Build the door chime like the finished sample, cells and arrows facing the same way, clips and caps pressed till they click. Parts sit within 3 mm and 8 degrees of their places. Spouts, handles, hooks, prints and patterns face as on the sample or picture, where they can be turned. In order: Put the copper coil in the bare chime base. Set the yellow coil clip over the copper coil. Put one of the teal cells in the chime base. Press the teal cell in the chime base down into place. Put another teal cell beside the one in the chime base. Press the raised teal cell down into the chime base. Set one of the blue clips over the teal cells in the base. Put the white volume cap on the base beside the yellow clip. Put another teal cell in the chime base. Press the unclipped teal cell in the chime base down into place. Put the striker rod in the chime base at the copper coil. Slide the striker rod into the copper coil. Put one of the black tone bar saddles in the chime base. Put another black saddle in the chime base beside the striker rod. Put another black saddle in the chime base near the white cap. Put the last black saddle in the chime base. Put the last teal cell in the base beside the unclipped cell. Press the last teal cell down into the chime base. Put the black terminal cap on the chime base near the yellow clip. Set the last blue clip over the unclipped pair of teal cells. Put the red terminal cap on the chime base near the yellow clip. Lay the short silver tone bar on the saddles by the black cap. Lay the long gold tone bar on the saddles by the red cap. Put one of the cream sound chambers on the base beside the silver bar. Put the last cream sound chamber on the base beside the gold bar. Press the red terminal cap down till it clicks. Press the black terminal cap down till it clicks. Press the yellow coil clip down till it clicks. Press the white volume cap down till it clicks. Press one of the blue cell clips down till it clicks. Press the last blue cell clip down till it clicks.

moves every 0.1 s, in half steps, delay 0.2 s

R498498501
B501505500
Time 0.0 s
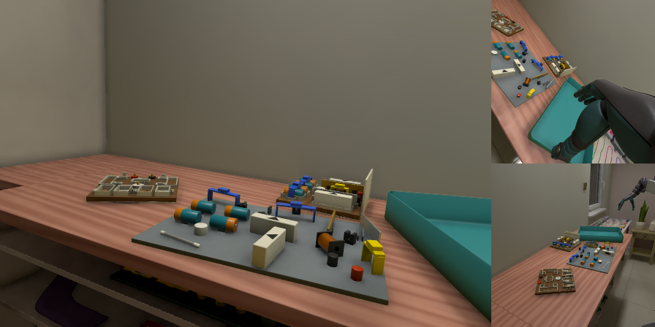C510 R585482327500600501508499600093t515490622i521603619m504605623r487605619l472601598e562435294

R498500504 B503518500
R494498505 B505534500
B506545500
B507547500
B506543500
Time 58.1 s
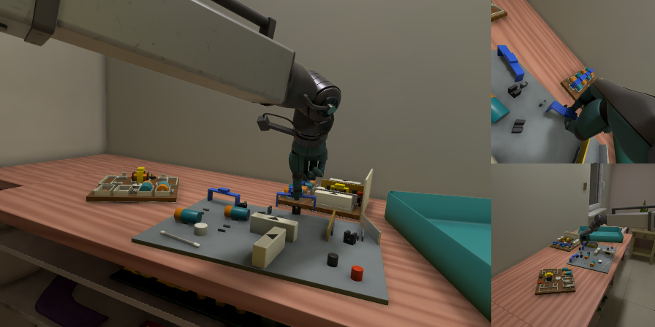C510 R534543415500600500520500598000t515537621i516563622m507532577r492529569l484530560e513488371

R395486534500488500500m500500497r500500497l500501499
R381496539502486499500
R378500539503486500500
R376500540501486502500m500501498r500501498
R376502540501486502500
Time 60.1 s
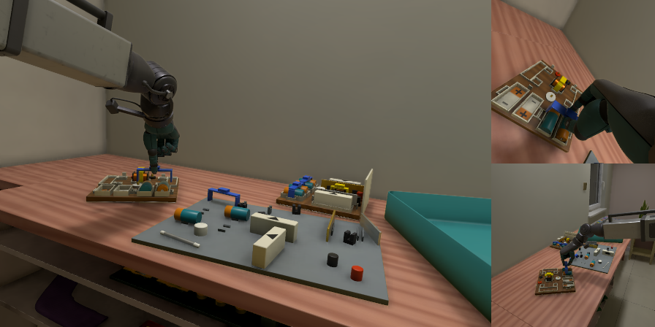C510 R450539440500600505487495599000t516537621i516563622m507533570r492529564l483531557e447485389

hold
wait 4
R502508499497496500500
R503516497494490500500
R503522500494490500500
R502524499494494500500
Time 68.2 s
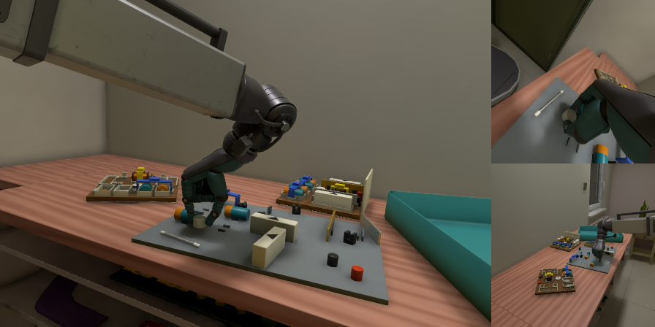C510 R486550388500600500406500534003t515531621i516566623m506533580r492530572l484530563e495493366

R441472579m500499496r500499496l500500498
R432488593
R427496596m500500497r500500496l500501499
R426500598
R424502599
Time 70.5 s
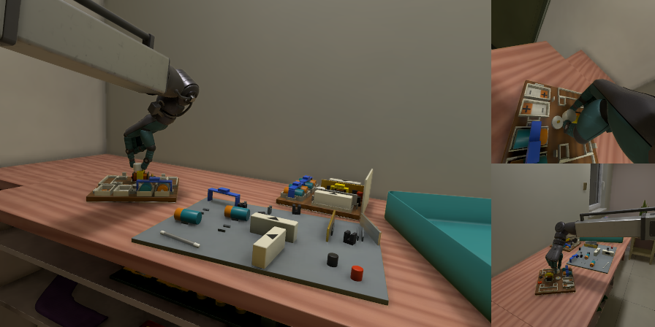C510 R436540452499600500406500534003t515531621i515566623m507533570r492528565l483531557e454486423

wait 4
R501506502
R501514502
R500520500502500499500
R500522500
R500524500
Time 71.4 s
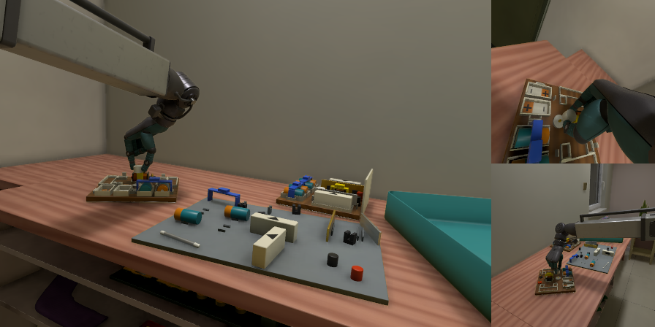C510 R436542452499600500406500534003t515531621i515566623m507533570r492528565l483531557e455487423

R500526500
R500522500
R501516502
R501512502
R500510500
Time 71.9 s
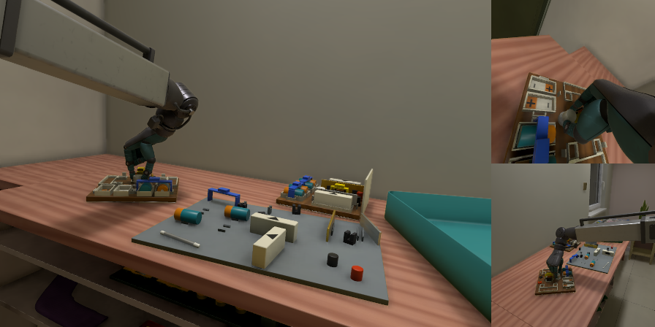C510 R436549452500600500406500534003t515531621i515566623m507533570r492528565l483531557e454493423

Rt500510497
hold
hold
Rt500507498i501492498
Rt500502500i500497500
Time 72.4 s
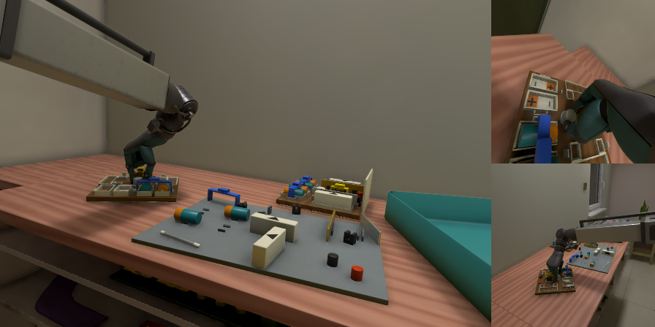C510 R436550452500600501406500534003t515531621i515566623m507533570r492528565l483531557e454494423

Rt501500500i500501500r500500501
R500500503t500499500r500500501
Ri500501500r500500499
R498500501t500499500i500501500r500500499
Rt500497500i500503500
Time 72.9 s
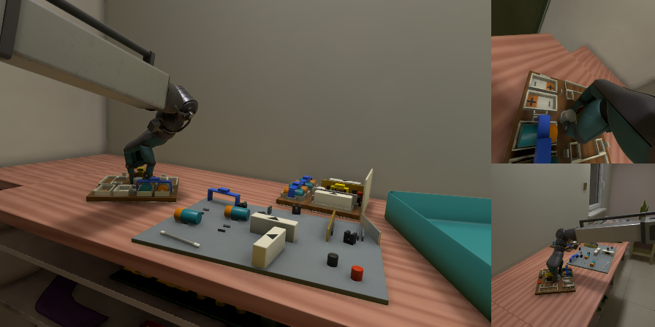C510 R436550452500600500406500534006t515529622i515567623m507533570r492528565l483531557e454494423

Rt500491500i500507500m500500504r500500503l500500503
R500494500t500489500i500510500m500501506r499501506l499500505
R500486500t500488500i500512500m500502511l499501510
R503468497t500489500i500512499m500501506l500501506
R508452493t500492500m500500507r500501503
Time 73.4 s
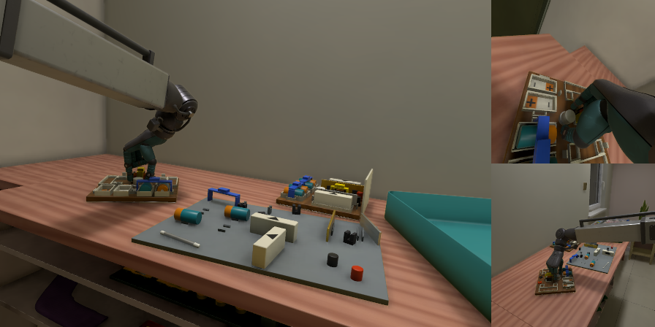C510 R436549452500600500406500534020t515520622i515576623m507533575r492529570l482531561e454494423

R522450476t500495500m500501505r500501503l500501502
R539458453i500501500m499502506r500501503
R558474432r500501503l500501502
R572492418r500501503l500500505
R576500414
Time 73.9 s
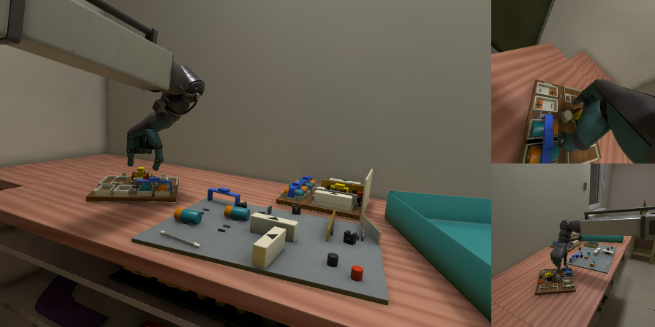C510 R442538445500600501406500534036t515510622i515586623m506535586r492531575l482532566e458484418

R578500410l500500502
R578500410l500501501
R579502408497500500500
R576502411
R573506416
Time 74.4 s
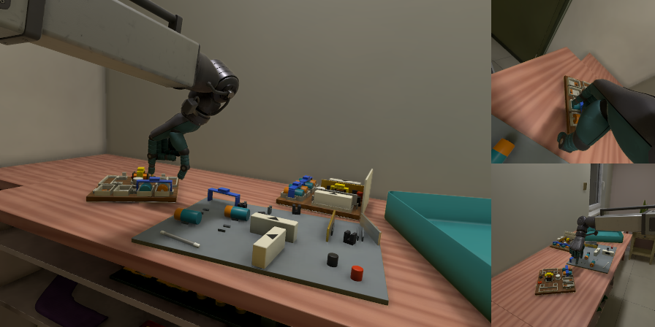C510 R463537420500600501406499534036t515509622i515586623m506536587r492531578l482532570e475483396

R561518432
R542530451
R523530475
R511524491
R503514500
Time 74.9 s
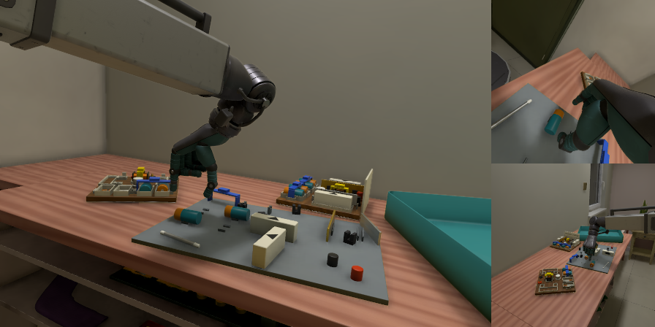C510 R478541403500600501406500534036t515509622i515586623m506536587r492532578l482533571e489486379

hold
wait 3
R498500501
R497500503
hold
hold
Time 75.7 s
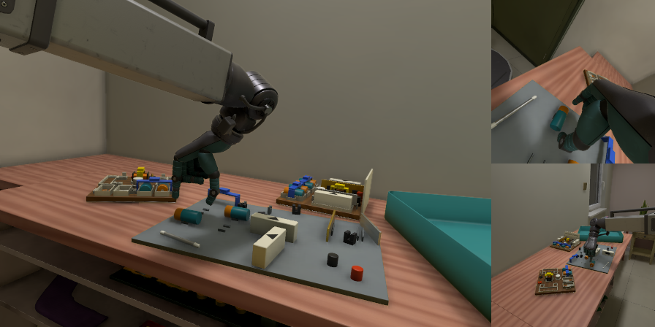C510 R479544401500600500406500534036t515509622i515586623m506536587r492532578l482533571e490489378

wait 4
R496506498
R492514497
R490522498
R494524500
R497522500
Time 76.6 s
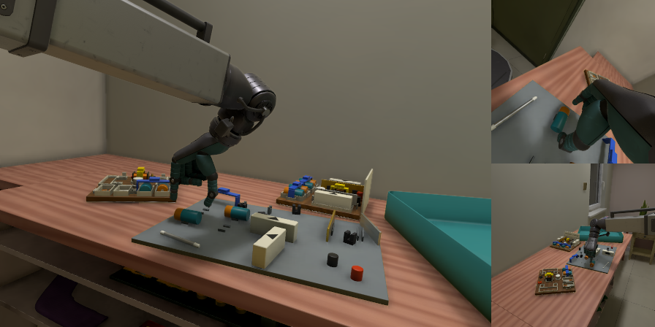C510 R478546401500600500406500534036t515509622i515586623m506536587r492532578l481533571e489490377

R498518501
R498514501
R498510501
hold
R501502502
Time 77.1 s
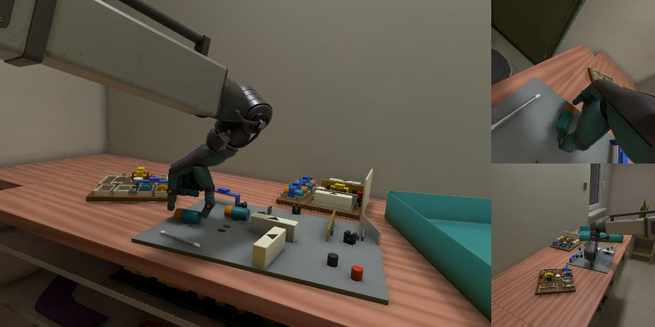C510 R477551401500600500406500534036t515509622i515586623m506536587r492532578l481533571e488495377

hold
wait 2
Rt500503500i500496500
Rt500506500i500492500
Rt500509500i499490500
Rt500509500
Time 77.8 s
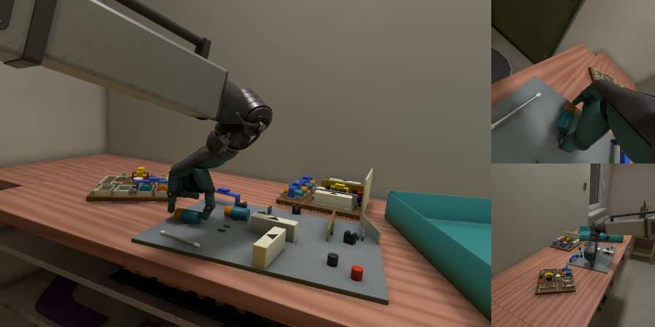C510 R477552401500600500406500534036t515509622i515586623m506536587r492532578l481533571e488495377

Rt500502500i500499500
Rt501500499i501493500m500500499r500499499l501500499
Rt501505498i502486499m501499496r500499496l501499497
Rt501511498i502483498m501498496l502499496
R498496501t500513498i501486498m500498496r500499496l502499496
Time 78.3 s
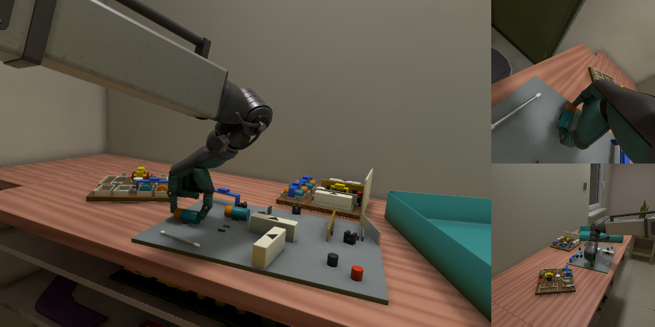C510 R477552401500600500406500534027t515516622i515579623m506536587r492531578l482533570e488495377

R498488501t500516497i501484498m500498496r500499496l502500496
R495474504500502500500t501516497m500498496r500499496l501499496
R488460508500508500500m500499496r500499496l501499496
R466460521500518500500m500499496r500499496l501499496
R437476541500532500500m500499496r500499496l501500497
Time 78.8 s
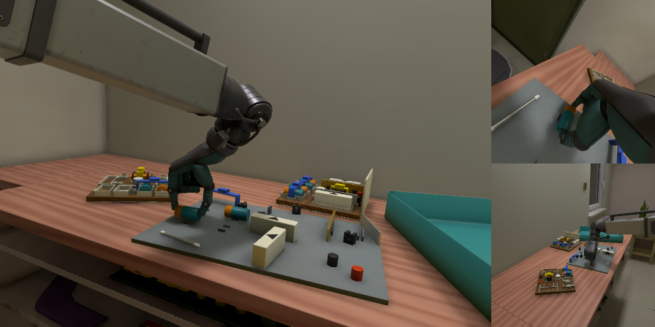C510 R477549401500600500406500535024t515515622i515576623m507533580r492530572l483531563e488493377

R413490556500546500500m500499496r500499496l500500497
R397498564500556500500i502483498m500499496r500499496
R390500571502560499500
R390500571502560499500m500500498r500500497l500501499
R387500571503560500500
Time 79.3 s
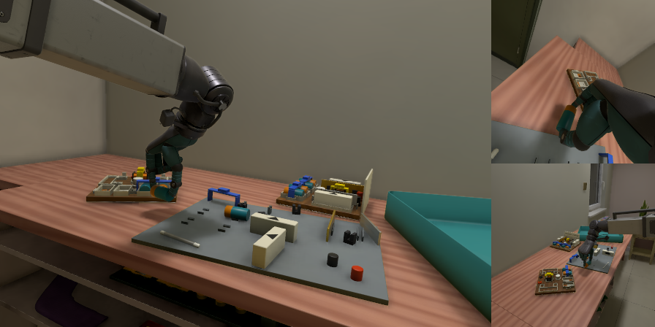C510 R462543410500600499420501559023t515515622i515576623m507532574r492528567l483530558e468487378

R390502571503560500500m500501498
R398502566503556500500
R415502554503546500500r499501498
R440504538503532500500
R469510522502518499500
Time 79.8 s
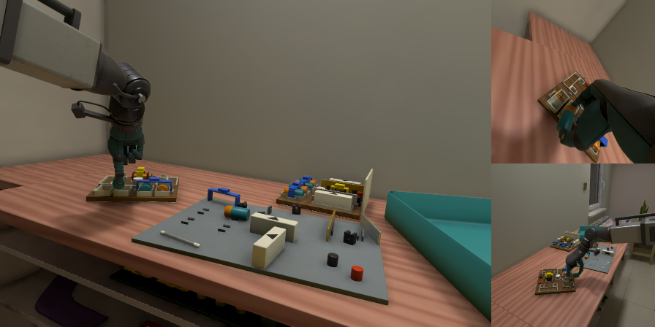C510 R430543430500600499467501595023t515515622i515576623m507532571r492528565l483531557e434487383

R489512509
R497506503
hold
hold
hold
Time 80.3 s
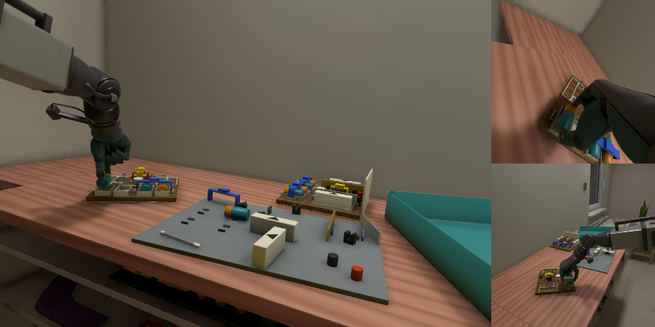C510 R421545435500600500483500598024t515515622i515576623m507532570r492529564l483531556e423489386

hold
hold
R503502500
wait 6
R501500502
R503502503
R503504503
R501504502
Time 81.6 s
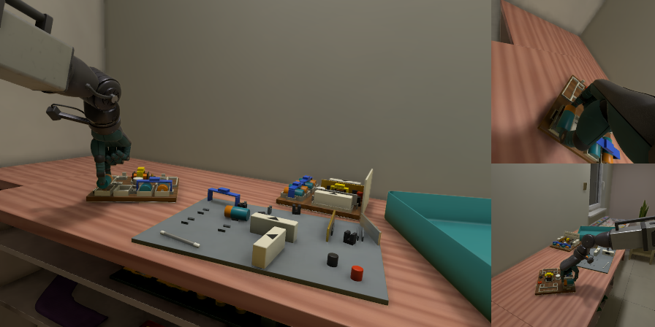C510 R422545435500600500482500598024t515515622i515576623m507532570r492529564l483531556e423489386

R501508502
R500512503
R500512503
R500510500
R500510500
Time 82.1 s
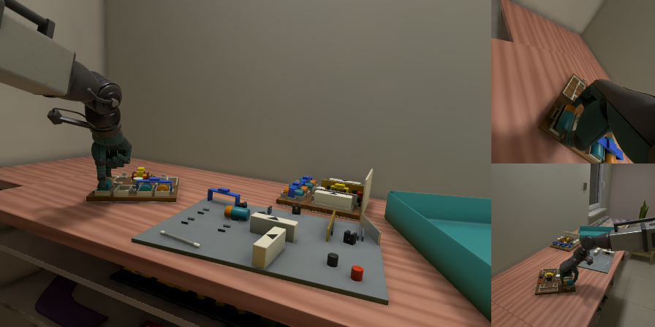C510 R422548436500600500482500598024t515515622i515576623m507532570r492529564l483531556e424490386

R501510502
Rt501514498
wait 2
Rt500507499i500491499r500500499
R500502500t500501500i500501500r500500499
Rt500499500r499500500
R503500500r499500500
